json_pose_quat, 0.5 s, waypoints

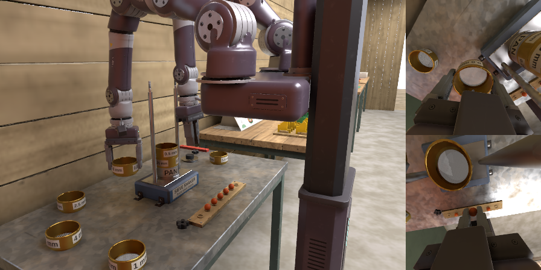R 285 -24 948, -9 -1 -100, -1 -100 1, 18. L 440 137 890, 0 0 -100, -83 -56 0, 81. Base. Camera -226 785 1210, 49 -84 -24, -87 -50 -2
{"right": {"position": [0.285, -0.024, 0.948], "rotation": [0.003, 0.999, -0.005, -0.044], "gripper": 0.018}, "left": {"position": [0.440, 0.137, 0.890], "rotation": [0.000, 0.884, -0.468, -0.002], "gripper": 0.081}, "base": [0.000, 0.000, 0.000]}

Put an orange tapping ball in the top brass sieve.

{"right": {"position": [0.374, 0.001, 0.965], "rotation": [0.003, 1.000, -0.004, -0.003], "gripper": 0.009}, "left": {"gripper": 0.070}}
